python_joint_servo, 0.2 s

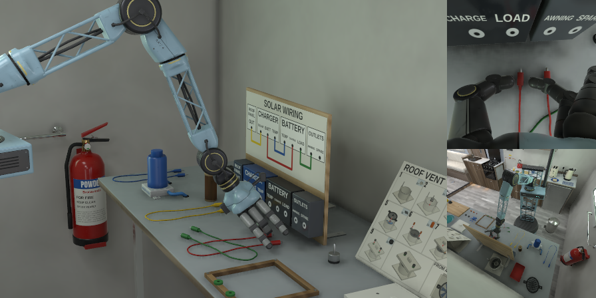R joints 16 60 -8 101 8 -15 85, 797 -329 21, 49 -32 -81, -39 -91 12, 25, tips 0 -25 158, 30 125 157, 0 23 160, -30 125 157. Torso joints 660. Camera -490 -1793 780, 59 77 -25, 79 -61 0
arm.servo_j([0.276, 1.046, -0.137, 1.760, 0.134, -0.265, 1.491])
arm.gripper.move(0.025)
arm.move_thumb(0.000, -0.025, 0.158)
arm.move_index(0.030, 0.125, 0.157)
arm.move_middle(0.000, 0.023, 0.160)
arm.move_ring(-0.030, 0.125, 0.157)
torso.move(0.660)

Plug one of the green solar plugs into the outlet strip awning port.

arm.servo_j([0.276, 1.055, -0.135, 1.755, 0.135, -0.270, 1.490])
